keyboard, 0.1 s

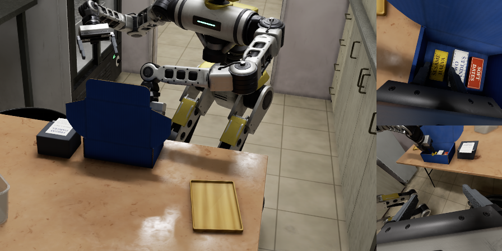R -285 691 1783, 32 55 -77, -93 4 -36, 110. L -91 812 1383, -9 89 -45, -98 0 19, 46. Base. Camera 1518, 3 48 88, 100 -6 0

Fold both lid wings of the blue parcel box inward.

R> a5 f5 s6 i1 e5 L> d2 r17
